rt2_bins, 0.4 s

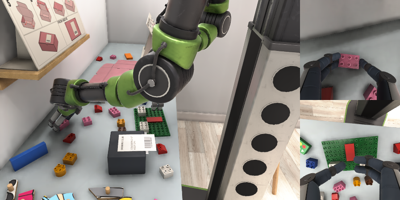R 211 -106 826, 1 -3 -100, -30 95 -3, 17, tips 0 -18 130, 12 16 131, -12 16 130. L 550 11 773, 52 -12 -85, -23 -97 0, 44, tips 0 29 145, 12 -31 146, -12 -33 146. Base. Camera 103 622 1281, 15 -85 -50, -98 -20 3

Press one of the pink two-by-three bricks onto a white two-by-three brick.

0 127 128 128 128 128 128 221 128 128 128 128 128 128 128 128 128 90 129 145 128 128 128 197 128 130 128 128 126 129 128 126 128 128 128 128
